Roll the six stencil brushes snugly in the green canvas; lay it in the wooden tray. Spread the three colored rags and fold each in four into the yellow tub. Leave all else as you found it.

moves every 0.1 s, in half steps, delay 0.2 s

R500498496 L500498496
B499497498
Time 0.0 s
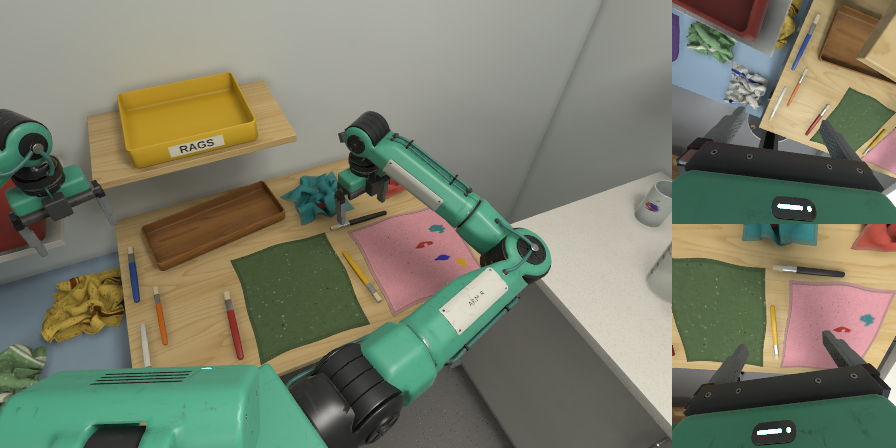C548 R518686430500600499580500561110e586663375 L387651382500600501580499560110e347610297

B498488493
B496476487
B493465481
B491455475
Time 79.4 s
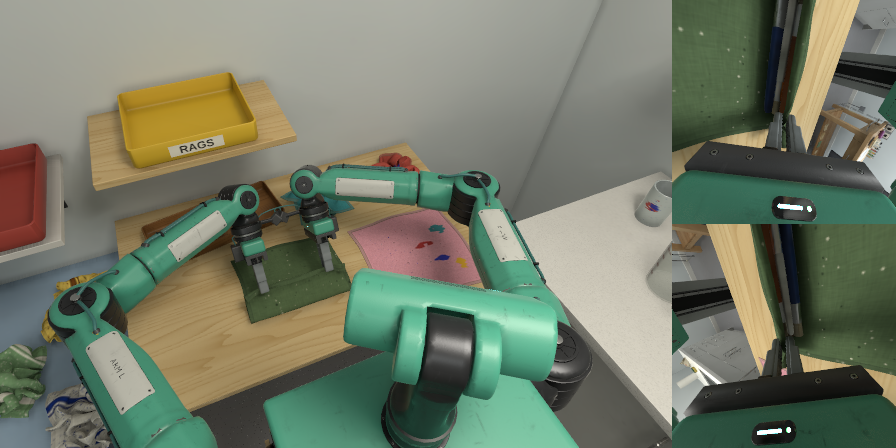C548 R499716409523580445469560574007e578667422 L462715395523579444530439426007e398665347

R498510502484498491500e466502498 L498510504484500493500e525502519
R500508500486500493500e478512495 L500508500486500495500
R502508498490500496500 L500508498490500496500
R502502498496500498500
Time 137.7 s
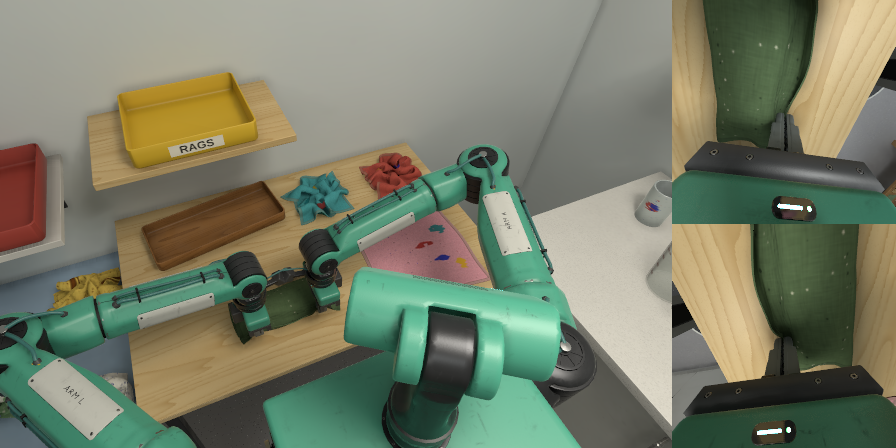C548 R495728389500600500462500592002e579650422 L459727375500600500539500408002e381656327

R504480494500500500504 L504480496502500500504
R504466492 L504466496
R504456494 L502456498
R500452502 L498452504
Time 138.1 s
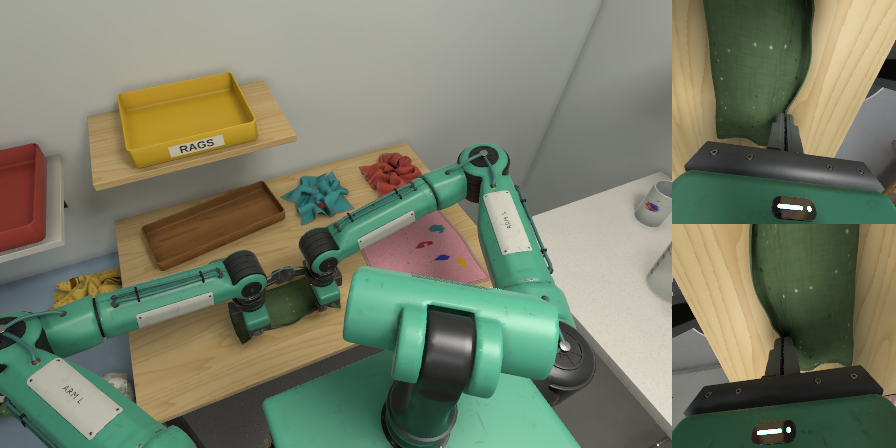C548 R495726389500600500461500592002e579650422 L459725374500600500539500408001e381655326

R496454510 L496454510
R495456516 L495458516
R493458518 L493460520
R491462522502502500500 L491462524502500500500
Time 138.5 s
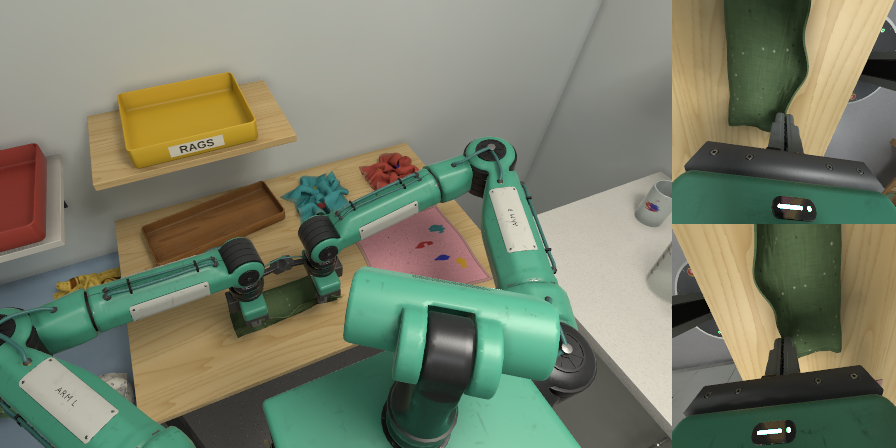C548 R495717390500600500461500592002e581645421 L459716375500600501539501408001e381651325

R489464527504502502500e500478496 L489464529504500502500
R488468531504500502500 L486470531504500502500e504484504
R486474537504498502500 L486476535504500502500e506482506
R484482539506500502500 L486484537506500502500
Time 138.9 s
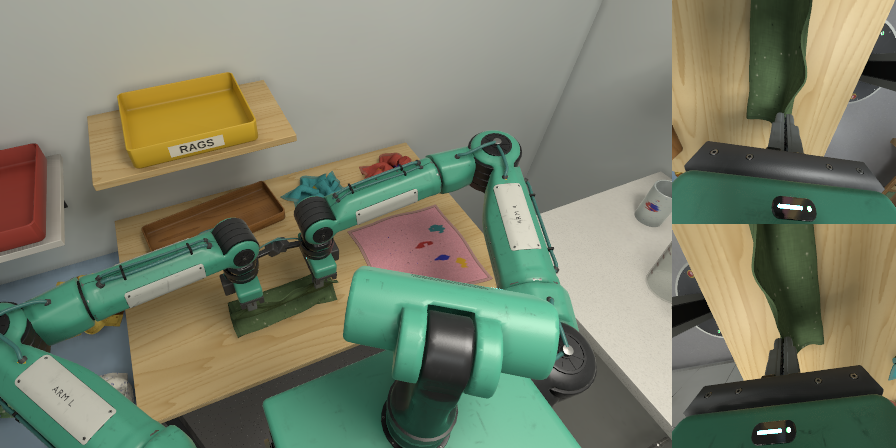C548 R493709395500600501462499593002e581640421 L456707381500600502538502408001e381647326

R486488539506500504500 L486490539506500504500
R484490541506500504500 L484492541506500504500
R484494541508500504500 L484494541508500504500
R484498541508500504500 L482496541508500504500
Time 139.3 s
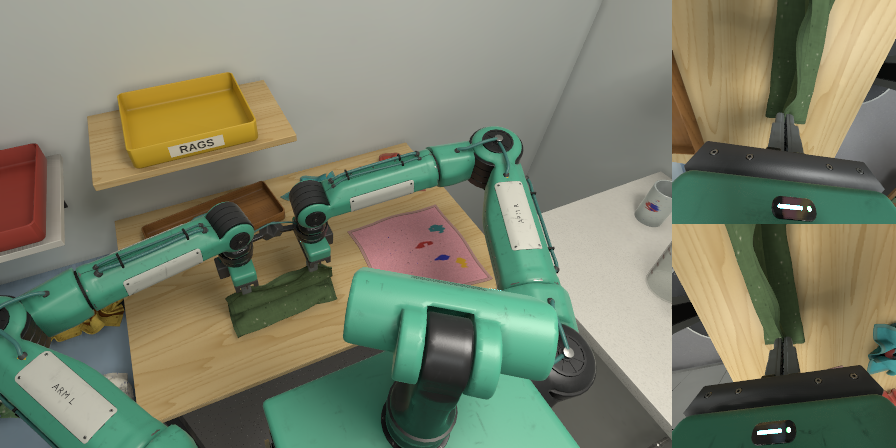C548 R489705403498600505462495592002e581638420 L453704389498600505538506408001e383645327

R484500541508500504500 L484500539508500502500
R486506541508500502500e490502500 L484508539508500502500
R486512537508500502500e488502501 L486514539508500504500
R486518537508500504500e490512502 L486520537508500504500
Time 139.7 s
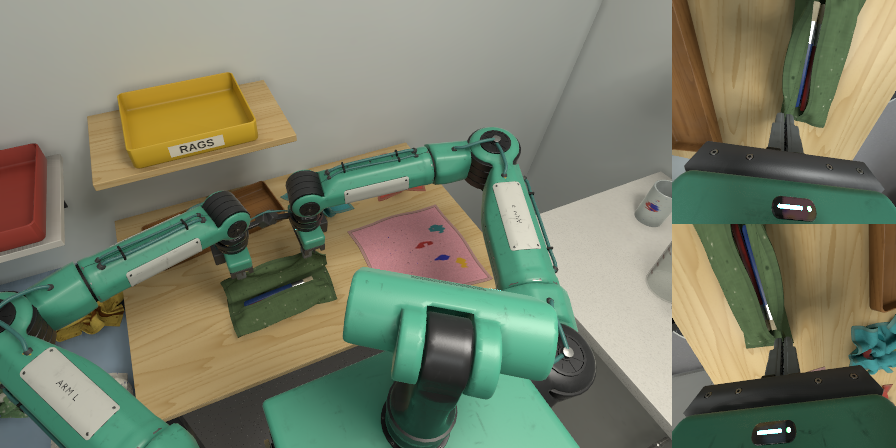C548 R485704413496599510462489592002e579639420 L449703398496599510538511408001e384645329

R486524535506500504500e490516502 L486522535506500504500
R488526535504500502500 L486524533
R488526533 L488526533502500502500
R488528531 L489528531
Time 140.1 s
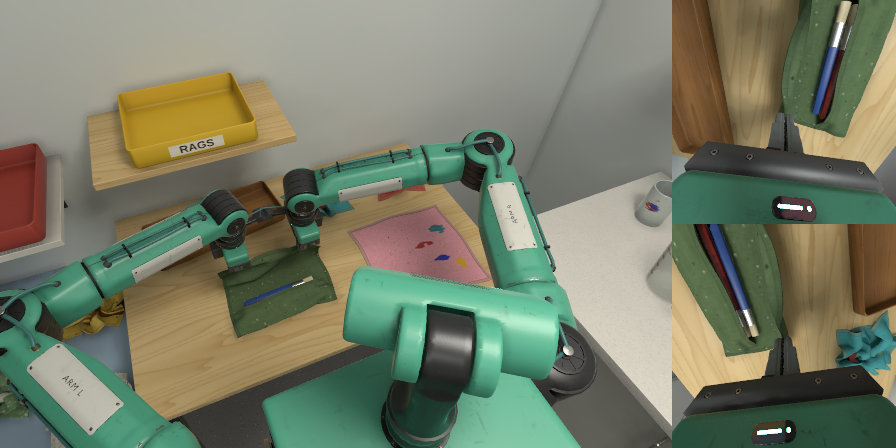C548 R482708421494599515462484591002e577640421 L446708407494599515538516409001e385647331

R489532529 L489532527
R491534524498500500500 L489534525498500498500
R491532522494500498500 L491532522496500496500e515516521
R493534520492500496500 L493532520492500496500
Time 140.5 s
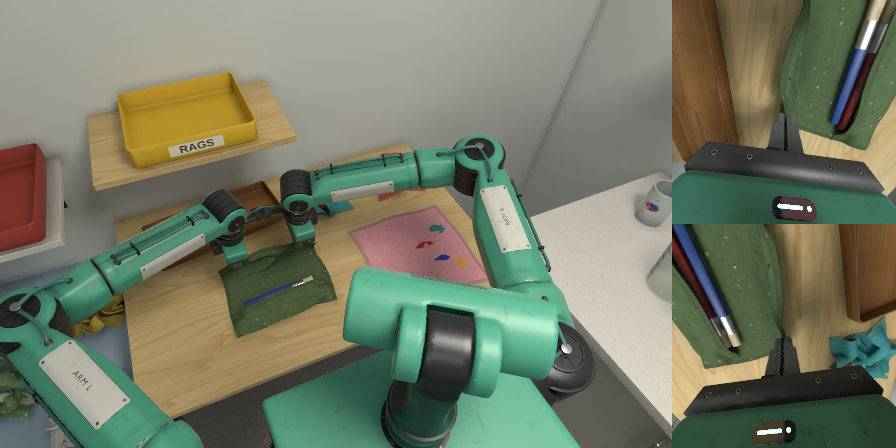C548 R479715428494599515462483591002e574645421 L443714414493599516538517409001e387651334

R495532516490500496500 L495530516490500496500
R496528510492500496500 L496526510492500496500
R496516508494500498500 L498518508494500498500
R500506502
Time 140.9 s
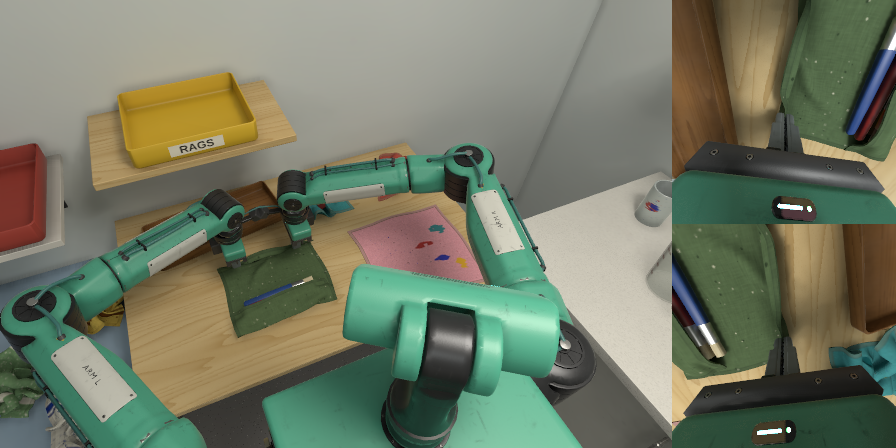C548 R477723433496600509462490592002e571650421 L441722419496599510538510408001e389655338

R502500498 L502500498
hold
hold
hold
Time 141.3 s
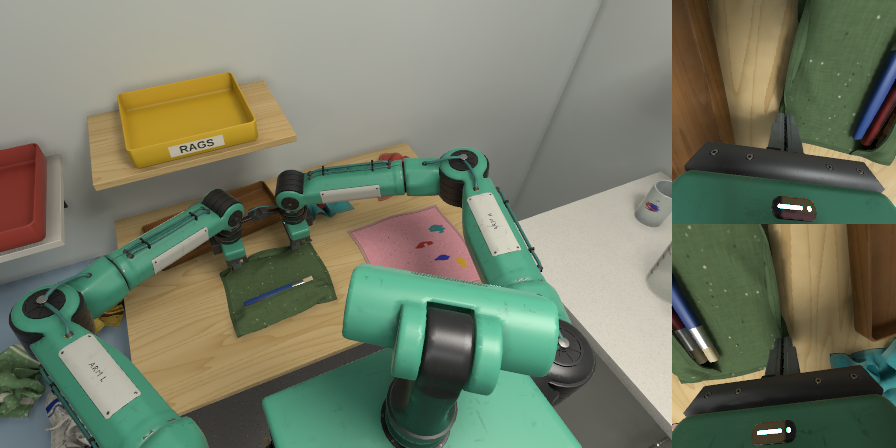C548 R476725434497600506462493592002e569652421 L440724420497600507538507408001e391656339

R500500504494500496500 L498500504494500496500
R496502506486500493500 L496502508486500493500
R494504508484500493500 L496504510482502493500
R496504508484500493500 L496504510482502493500
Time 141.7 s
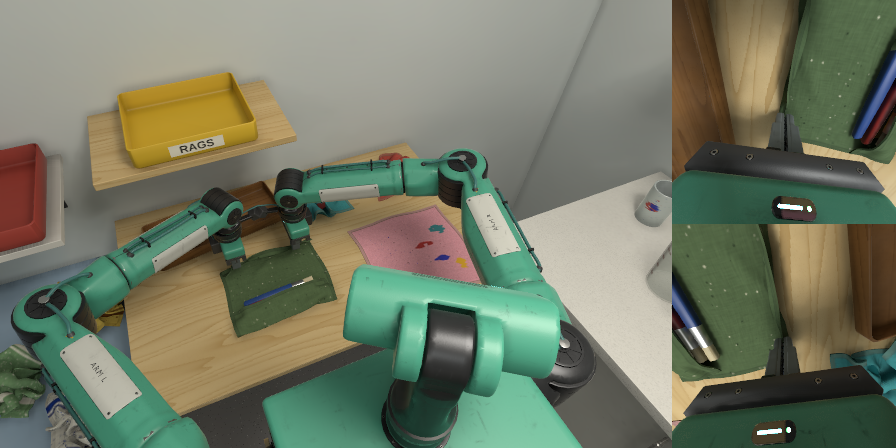C548 R476725435499600503462497592002e569653421 L440724420499600504538504408001e391657340

R498502508484500493500 L496502508484500493500
R498500506484500493500 L496500506486500495500
R498500504 L498500504490500496500
hold
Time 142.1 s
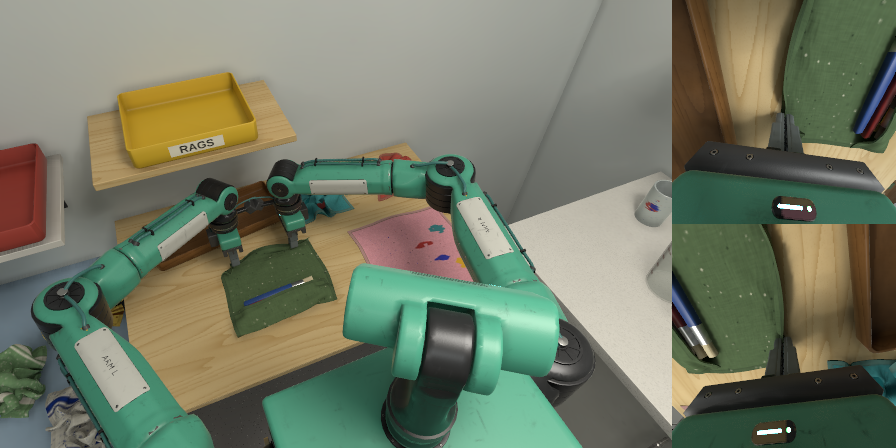C548 R475726437504599490462511592002e563656420 L439726423505599490538489408001e395659344

R502498498500500500500
hold
hold
R502500500500500500528 L502498498500500500528
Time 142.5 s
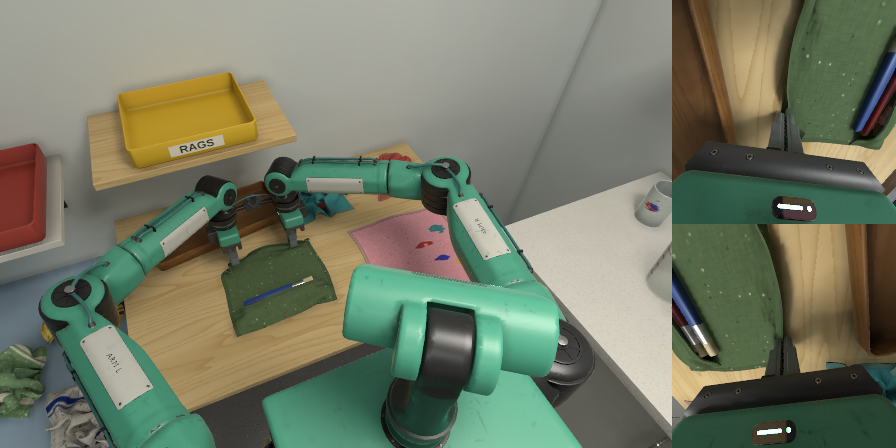C548 R475726437506599487462514591002e561657420 L439726423506599487537486408001e397659346

hold
R502498498
hold
R502494498502500502500 L500496498504500502500
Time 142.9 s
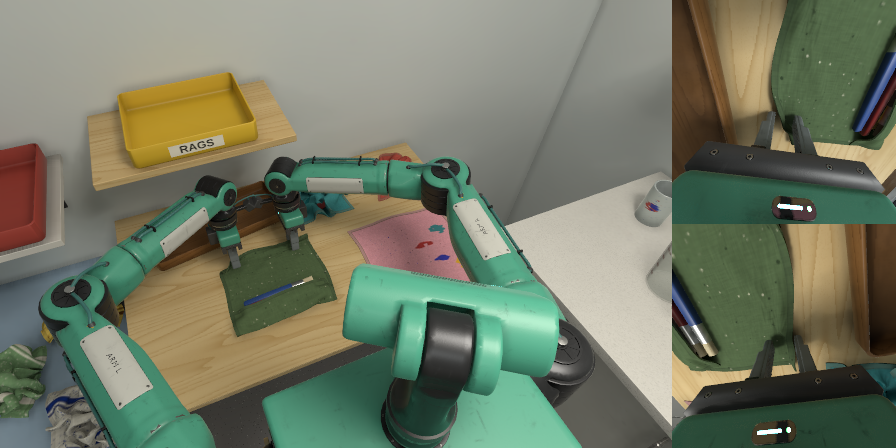C548 R475727438506599487462514591030e561657420 L439726423506599487537485408030e397659346

R502488500506500504500 L500490500508500504500
R502484500510500504500 L500484500510500505500
R500482498512500505500 L502482498512500505500
R500482500512500505500 L502482498512498505500
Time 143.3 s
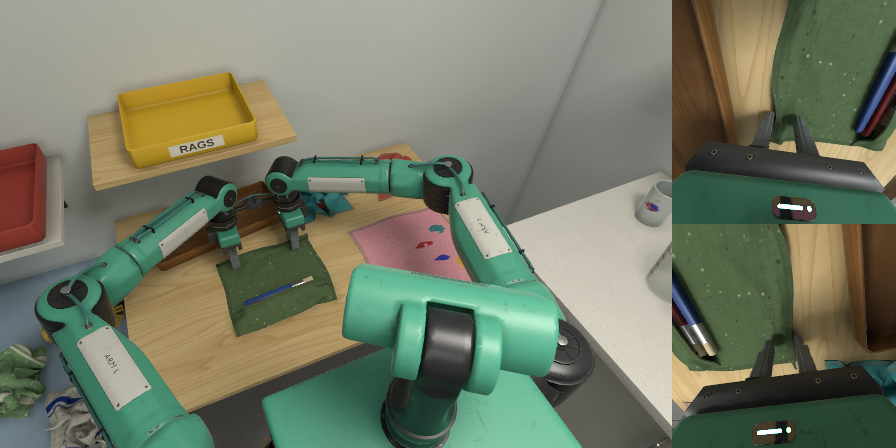C548 R475725438504599490462511592030e562656420 L439725424504599491538490408029e396659345

R502482500510500505500 L502482500512500505500
R502488500508500504500 L500486500508500504500
L500494498504500502500
hold
